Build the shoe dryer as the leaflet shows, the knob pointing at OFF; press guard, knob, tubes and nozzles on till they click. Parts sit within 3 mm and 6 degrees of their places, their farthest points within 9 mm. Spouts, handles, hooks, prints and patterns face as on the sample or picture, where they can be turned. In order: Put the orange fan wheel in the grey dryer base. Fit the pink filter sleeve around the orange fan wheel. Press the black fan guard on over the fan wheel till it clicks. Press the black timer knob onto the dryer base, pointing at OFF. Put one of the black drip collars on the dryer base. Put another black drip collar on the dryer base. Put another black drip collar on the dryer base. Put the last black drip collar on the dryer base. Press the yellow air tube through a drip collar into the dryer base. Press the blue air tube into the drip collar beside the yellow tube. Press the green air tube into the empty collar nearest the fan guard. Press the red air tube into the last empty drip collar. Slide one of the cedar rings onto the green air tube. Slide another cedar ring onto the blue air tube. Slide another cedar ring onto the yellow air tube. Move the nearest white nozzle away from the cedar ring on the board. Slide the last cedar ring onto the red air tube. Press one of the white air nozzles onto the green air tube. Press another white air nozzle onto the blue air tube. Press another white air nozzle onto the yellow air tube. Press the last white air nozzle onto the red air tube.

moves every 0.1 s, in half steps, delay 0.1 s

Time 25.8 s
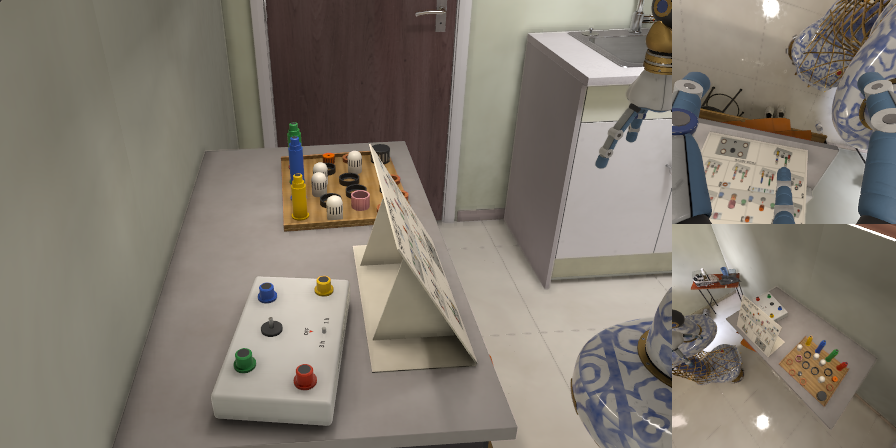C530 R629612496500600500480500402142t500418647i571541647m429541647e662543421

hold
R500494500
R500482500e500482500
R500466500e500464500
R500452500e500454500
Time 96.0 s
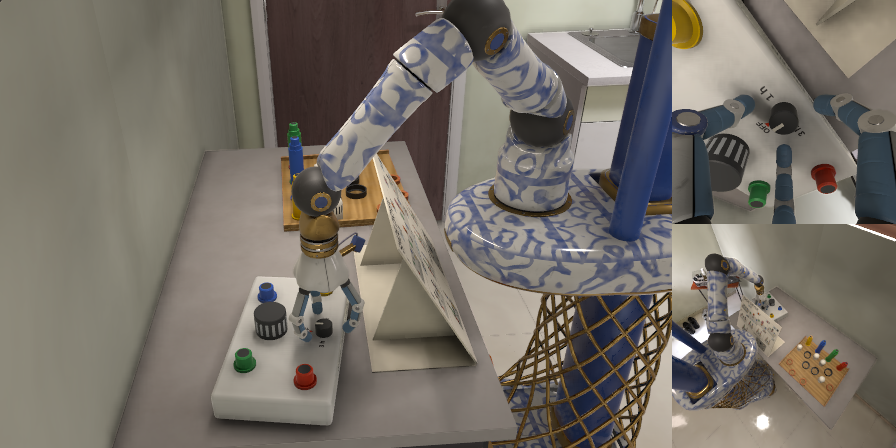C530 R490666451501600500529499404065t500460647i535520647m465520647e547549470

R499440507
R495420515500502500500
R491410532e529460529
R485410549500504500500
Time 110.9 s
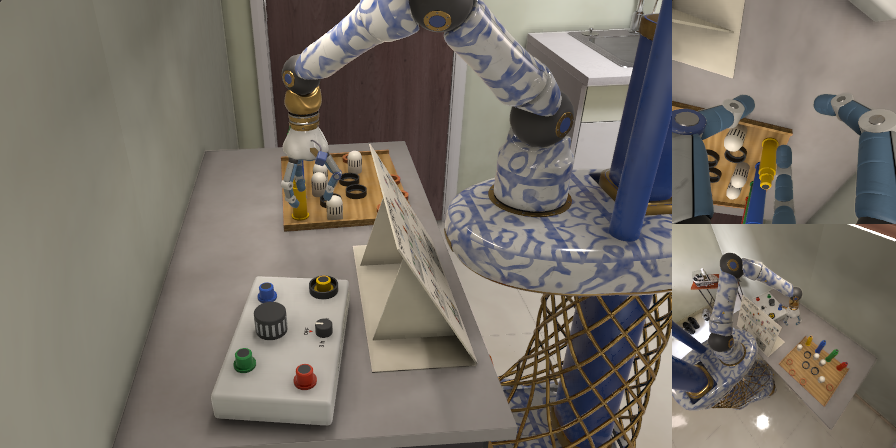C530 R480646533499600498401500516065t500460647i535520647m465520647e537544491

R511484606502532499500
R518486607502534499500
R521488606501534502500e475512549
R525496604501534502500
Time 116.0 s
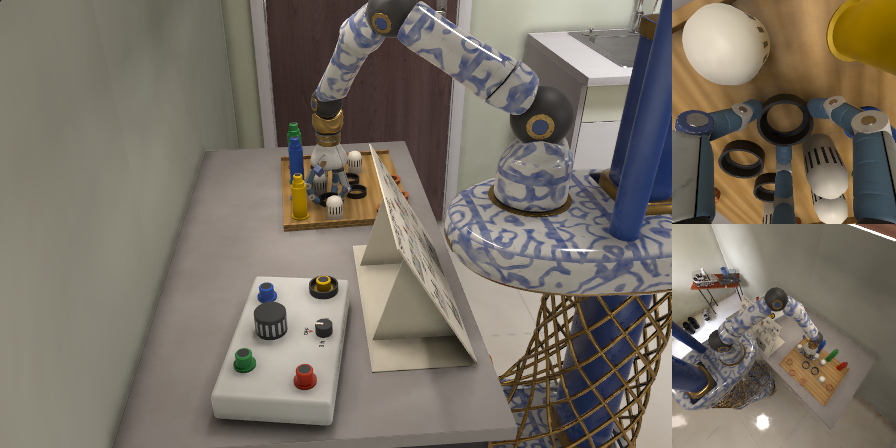C530 R489680588499600499429500571049t500469646i529516646m471516646e524558544

R501432493500498500500
R499414481499496498500
R498406468499494498500
R499412449500494500500
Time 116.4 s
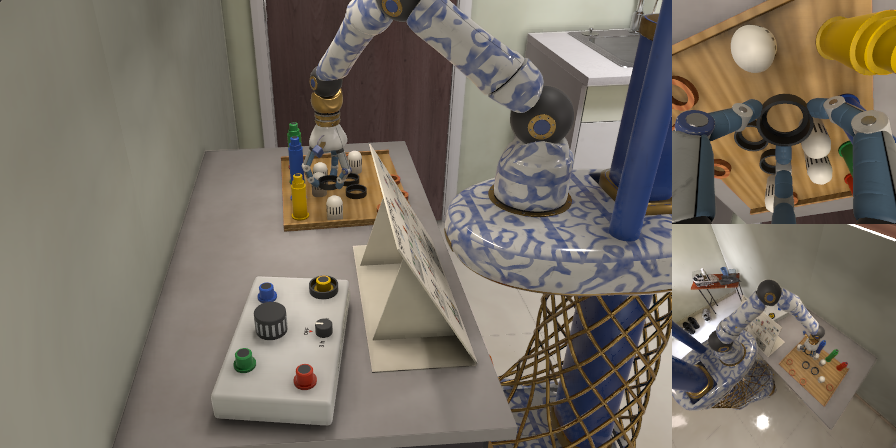C530 R489664585499600499428500569049t500469646i529517646m471516646e529550539

R499426429500492500500
R497444413499488498500
R494464401499488498500
R495484396499488498500
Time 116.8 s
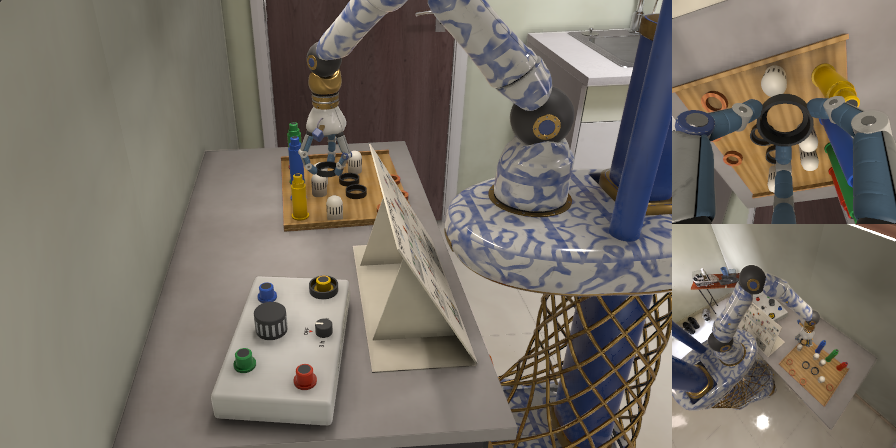C530 R489650569499600499423500564049t500469646i529517646m471516646e537539528

R495496392499488498500
R491502393500488500500
R489502392498488501500
R484502392498490501500
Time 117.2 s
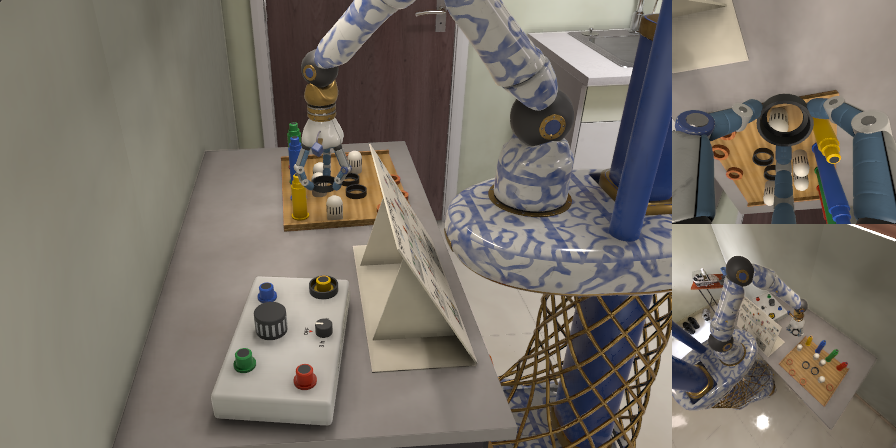C530 R488649547500600500418500557049t500469646i529517646m471516646e542534518

R481504393499490498500
R475504396499488498500
R471504397498488501500
R466504400498488501500e492514454
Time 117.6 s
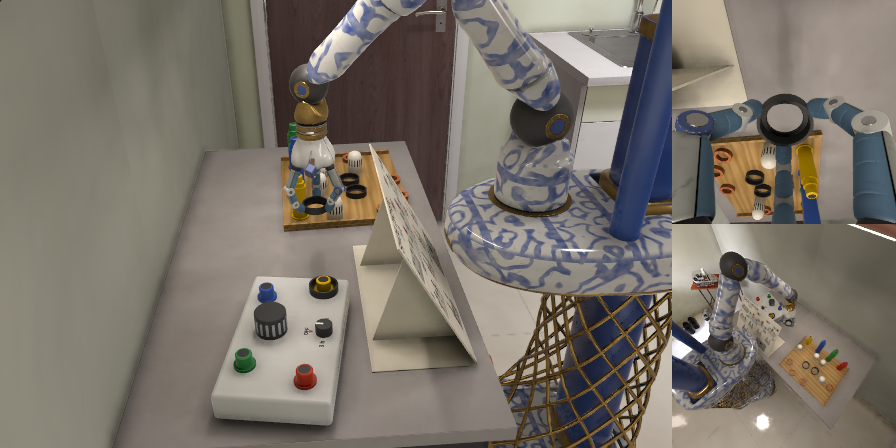C530 R483650524500600500413500550049t500469646i529517646m471516646e543534508

R461502399498488501500
R458504401500488500500
R456504403500490500500
R455506404498492501500
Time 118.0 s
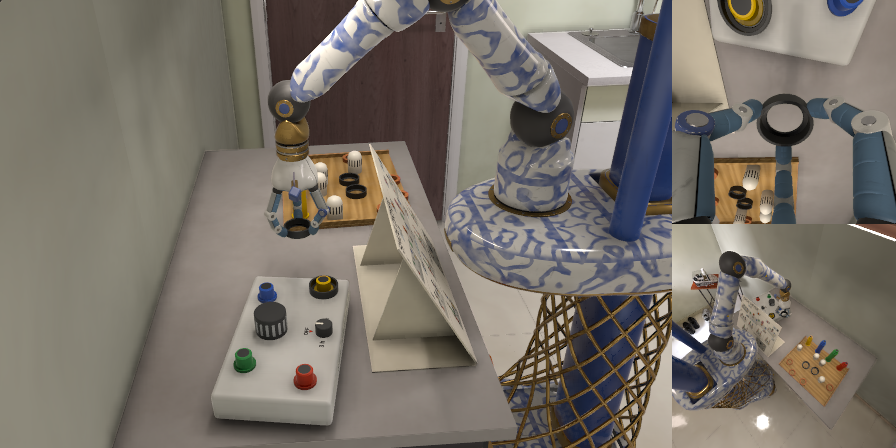C530 R475651502501600500409501542049t500469646i529517646m471516646e540538499

R452508403498492501500
R456514412
R461522419
R470526441
